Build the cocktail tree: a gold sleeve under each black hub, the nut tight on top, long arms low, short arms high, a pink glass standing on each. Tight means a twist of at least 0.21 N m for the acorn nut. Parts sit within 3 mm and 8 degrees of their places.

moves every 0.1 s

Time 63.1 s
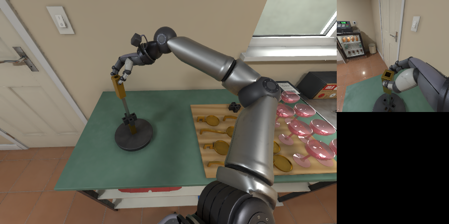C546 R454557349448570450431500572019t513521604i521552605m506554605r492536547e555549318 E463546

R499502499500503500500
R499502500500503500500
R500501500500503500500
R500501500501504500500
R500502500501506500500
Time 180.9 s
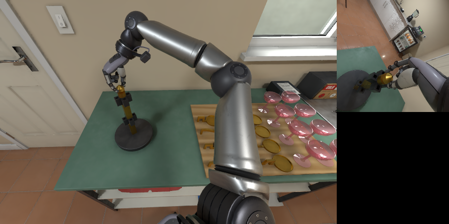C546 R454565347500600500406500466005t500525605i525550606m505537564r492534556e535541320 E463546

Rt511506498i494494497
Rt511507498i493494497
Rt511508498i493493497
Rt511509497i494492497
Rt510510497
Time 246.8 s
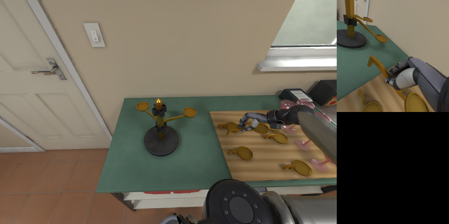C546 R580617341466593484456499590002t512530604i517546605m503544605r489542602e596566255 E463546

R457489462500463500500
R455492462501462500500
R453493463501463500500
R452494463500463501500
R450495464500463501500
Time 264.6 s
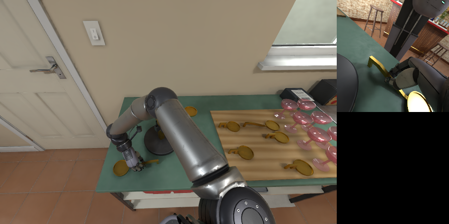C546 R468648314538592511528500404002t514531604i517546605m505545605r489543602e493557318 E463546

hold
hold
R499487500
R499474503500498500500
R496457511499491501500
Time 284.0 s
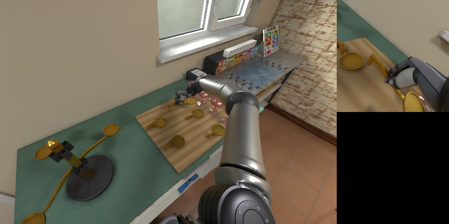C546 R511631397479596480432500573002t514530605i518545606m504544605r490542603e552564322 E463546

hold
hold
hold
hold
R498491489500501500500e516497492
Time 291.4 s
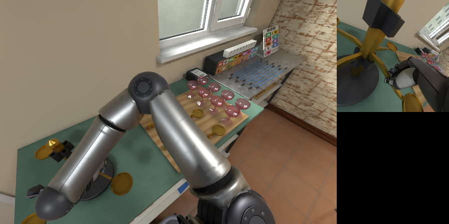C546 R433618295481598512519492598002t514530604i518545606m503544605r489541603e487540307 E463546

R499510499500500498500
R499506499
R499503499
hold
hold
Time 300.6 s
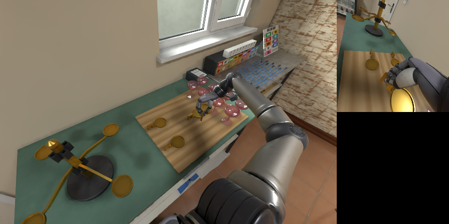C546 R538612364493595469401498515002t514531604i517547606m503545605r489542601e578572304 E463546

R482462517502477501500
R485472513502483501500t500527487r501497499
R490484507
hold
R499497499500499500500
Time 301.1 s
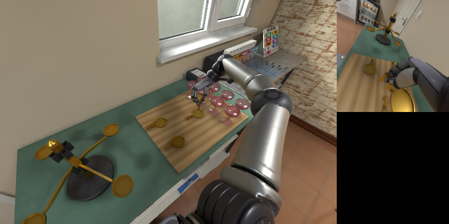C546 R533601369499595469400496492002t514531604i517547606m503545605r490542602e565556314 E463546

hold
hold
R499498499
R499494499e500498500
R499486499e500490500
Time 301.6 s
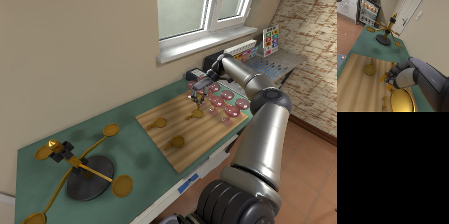C546 R533601369499595469400497491002t514531604i517547606m503545605r490542602e564557314 E463546

R500477499t499527487i499480490m501494497r501496498e500482500
R499470499e500476500
R499469498e500473500
R499472498e500474500
R500479499e500477500
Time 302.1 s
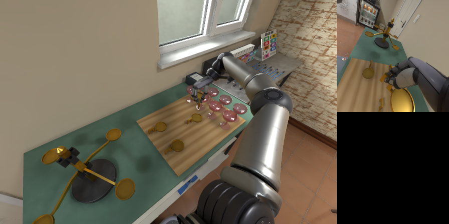C546 R533599369499595469400496491002t513531604i517546605m504545605r490542602e564557314 E463546

Re500486501
hold
hold
hold
hold
hold
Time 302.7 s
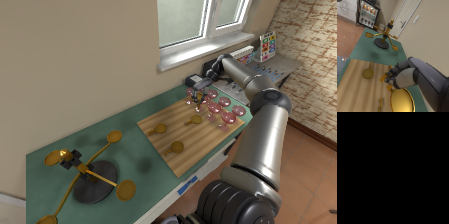C546 R533601369499595469400496492002t513531604i517546605m504545605r490542602e565557314 E463546

B500503505
B498510519
B497520536
B495529551
B494534561
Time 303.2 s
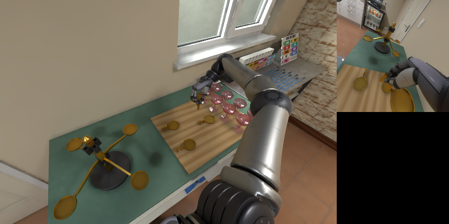C546 R533601369499595469400496491002t513531604i517546605m504545605r490542602e568557313 E463546

R497498497 B493535564
B494532560
B495527550
B497519535
B499510518
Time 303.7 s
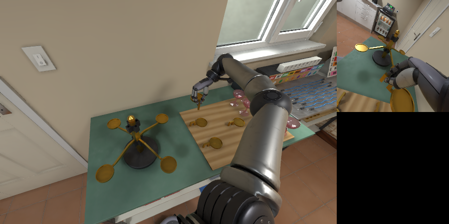C546 R534601369500595469400497491002t513531604i517546605m504545605r490542602e567557315 E463546

B501506512
B504510521
B507519538
B509527553
B511532562
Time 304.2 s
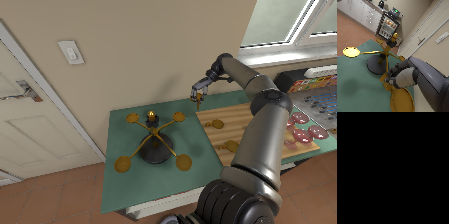C546 R533601369499595469400496491002t513531604i517546605m504545605r490542602e568557313 E463546

B511533564
B510530559
Rt499526487m500495497 B508525548
B505517533
B502508516
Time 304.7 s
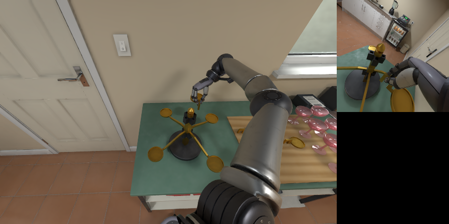C546 R534601369500595469400497491002t513531604i517546605m504545605r490542602e567557314 E463546

hold
hold
hold
hold
hold
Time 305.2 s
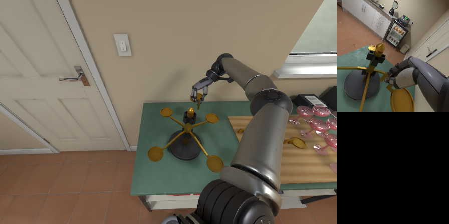C546 R533601369499595469400497491002t513531604i517546605m504545605r490542602e565557314 E463546

hold
hold
R491495497500494500500
R480489495501487501500i499479490m500495498
R467482492501477501500
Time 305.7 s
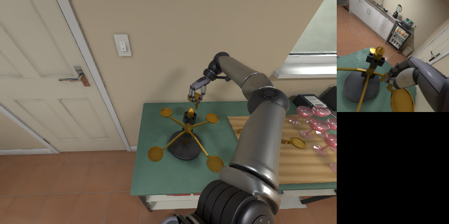C546 R529599368502595470402496482002t513531604i517546605m504545605r490542602e562556315 E463546

R461479489501471502500
R460478486501467502500
R464480484501468503500
R474487485501475502500
R484494487500483501500
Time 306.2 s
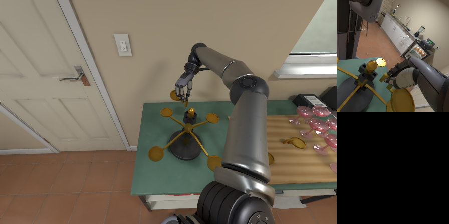C546 R515591363512596474419494441002t513531604i517546606m504545605r490542602e550550320 E463546

R493498491500491501500
hold
hold
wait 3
R499499498
R499499497
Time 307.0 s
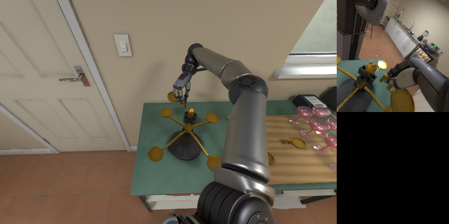C546 R514591361512596474423493437002t513531604i517546606m504545605r490542602e549550320 E463546

hold
hold
hold
R502502495498500494500
R504505490497499489500
R504506487496499487500
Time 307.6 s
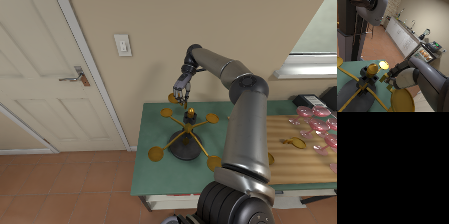C546 R515592360518595473422496437002t513531604i517546606m504545605r490542602e549549320 E463546

R504505488497500489500
R502503491t499526488i499479489m500496498r501495497
R501501495500500497500
R500500497500500499500
hold
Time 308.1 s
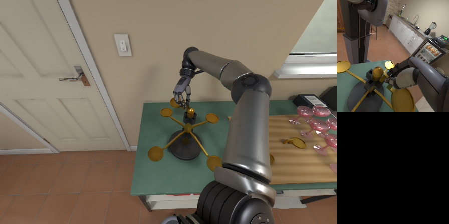C546 R516594356527592470423503437002t513530605i517545605m504545605r490543602e550548319 E463546

hold
hold
hold
R500499499500501499500
R500500499500502498500
R499501499
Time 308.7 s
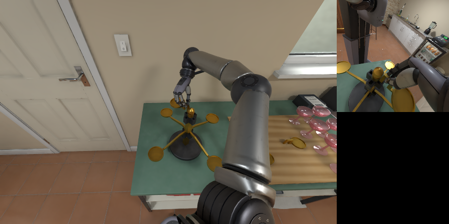C546 R516594356528591470422503438002t512530605i518545605m504545605r490543602e550548319 E463546

R499502499t501527487i498480489r500496498
R498502500
R497502500
R496501500i498482490r501494497
hold
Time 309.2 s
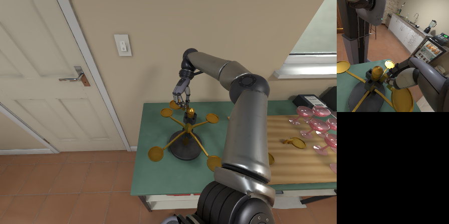C546 R516595357528591469421504438002t512530605i518544605m504545605r490544602e549549320 E463546

R499500499501500502500
R501500498501500504500
R503500498501500506500
R503500498501500506500
R502499498i499481490m500497499r501495498
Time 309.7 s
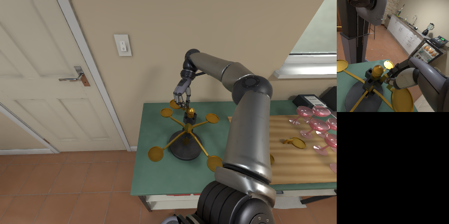C546 R516596357523593470421500438002t512530605i517545605m504545605r490543602e551549319 E463546

R501499498
R500499498500500501500
hold
hold
R501500498503502502500
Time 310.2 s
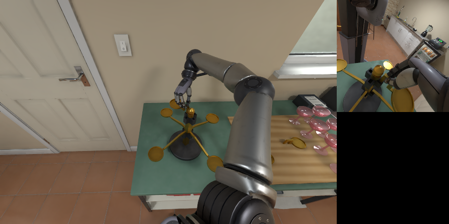C546 R516596357521593470421498438002t512530605i517545605m504545605r490543602e552550319 E463546

R502501497505503504500
R502504497505503504500
R501507497
R500510498t502527488r500495497
R499511499
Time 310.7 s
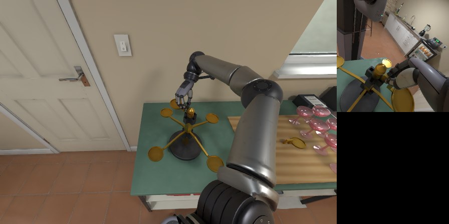C546 R517598356517595475420498441002t512530605i517545605m503545605r490543602e557551317 E463546

R500510499
R500507498
hold
R499501499
hold
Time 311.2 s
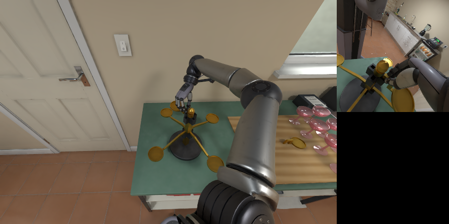C546 R517601356517595474420498441002t512530605i517545605m504545605r490543601e557552317 E463546

hold
Rt502521492i499485493r501497499
Rt500507498i500495498m500499500r500499500
Rt500499500i499501500m500501500r500501500
Rt499498500i498502500m500503500r500502500
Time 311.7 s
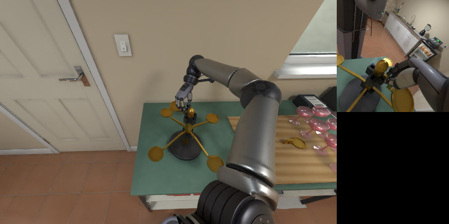C546 R517601356517595474420498441004t513528605i518545605m503545605r490544602e557552317 E463546

Rt499497500i500503500m500504500r500504500
Rt500497500i500504500m500505500r500504500
Rt500493499i499511500m500510500r500508500
Rt500495499i500509500r500508500
Rr500509500
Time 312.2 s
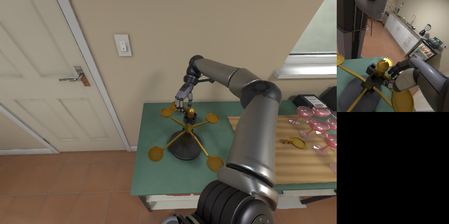C546 R517602356517595474420498441020t512522604i517555605m503555605r490552602e557552317 E463546

Rt500499500
hold
hold
R498487502
R497475506500501500500t500501500
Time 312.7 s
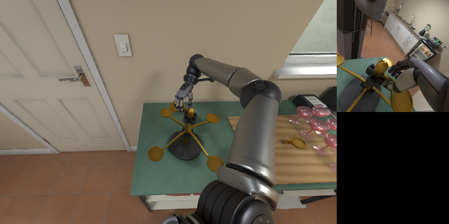C546 R517599357516595474419498441024t512521604i518557605m503557605r490557602e557552317 E463546

R503470510500503500500
R512475512500507500500
R530490515500513500500
R545505518500520499500
R556522517500524499500
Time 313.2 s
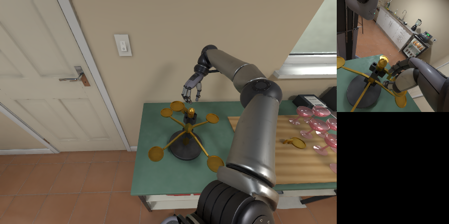C546 R528594364512595472410498457023t512522604i518557605m503557605r490558602e557551317 E463546

R560533514500527499500
R560540510500527499500
R559544507500528499500
R558546503500528499500
R556547499500529499500
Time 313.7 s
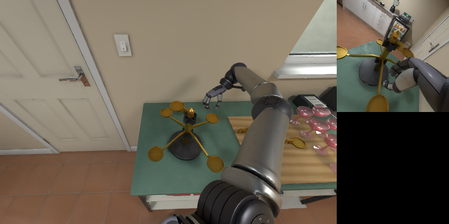C546 R554613368499595469400499498023t512522604i518557605m503557605r490558602e567561313 E463546

R556546495499529499500
R555545492499530500500
R555544487500531500500
R554543483500532500500
R552540478500533500500e530537458
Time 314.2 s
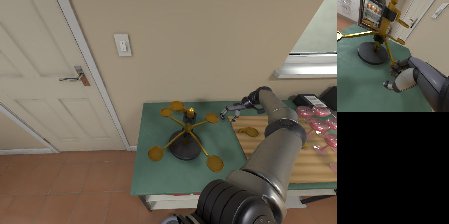C546 R578633364484594471410498544023t512522604i518557605m503557605r490558602e578574303 E463546

R551537473499533499500
R551531468499534499500
R550525463499535499500
R548518457500535500500
R546512453500535500500
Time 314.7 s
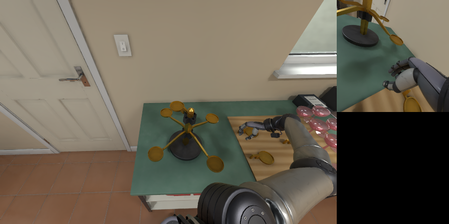C546 R600646349472594482445500584023t512522604i518557605m503557605r490558602e590586280 E463546

R541504450500534500500e514505430
R535499450500531500500
R525495458500524500500
R516496469500516500500
R507497483500509500500
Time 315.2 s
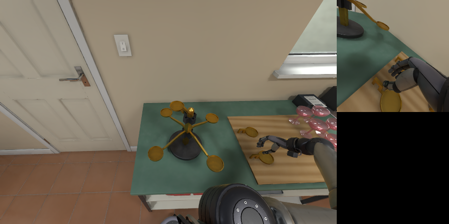C546 R613645331467594494481500598023t512522604i518557605m503557605r490558602e594585254 E463546

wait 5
R498500500
R498500501
hold
hold
hold
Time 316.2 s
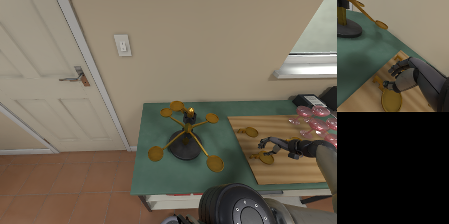C546 R613646330467594495483500599023t512522604i518557605m503557605r490558602e594585251 E463546

R493511499
R489522499
R487529498
R488527498500499500500
R492518499
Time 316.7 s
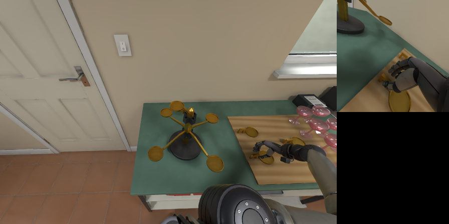C546 R610654330467594494483500598023t512522604i518557605m503557605r490558602e593589251 E463546

hold
R498502500
hold
hold
Rt500504500i500497500m500496500r500497500
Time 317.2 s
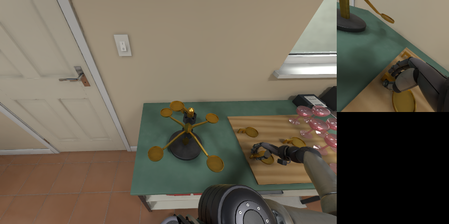C546 R609657330467594494482500598023t512522604i518557605m503557605r490557602e593590251 E463546

Rt500505500i500496500m500495500r500496500
Ri500496500m500495500
Rt500504500i500496500m500495500r500496500
Rt500504500i500496500m500495500r500496500
Rt500504500i500496500m500495500r500496500
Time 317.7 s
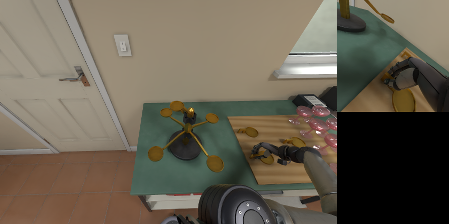C546 R609657330467594494482500598009t513528604i518551605m503549605r490551602e593590251 E463546

Rt500504500i500495500m500495500r500496500
Rt500504500i500495500m500495500r500496500
Rt500501500i500499500m500499500r500494500
Rt501512496i499495498m500497498r500494500
Rt503523490i499489495m500494496
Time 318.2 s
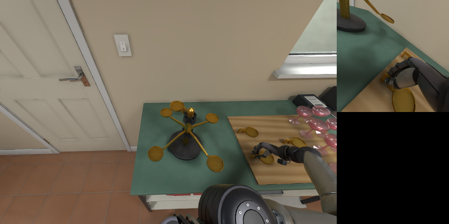C546 R609657330467594494482500598004t513531605i517548605m503546606r490544602e593590251 E463546

Rt504529485i499485493m501492495r500496498
Rt503527486r501496498
Rt503527486i499484493m501491496r501496498
Ri499483492
Rt502526487r500497499
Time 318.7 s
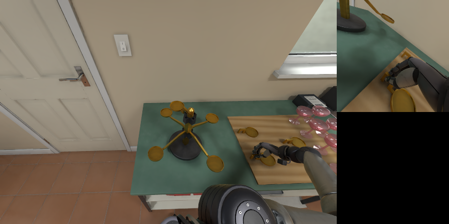C546 R609657330467594494482500598002t515533604i517548605m504545605r490542601e593590251 E463546

hold
hold
R497489501
R494477504t500527486e502491496
R485464512500497500500e503486498
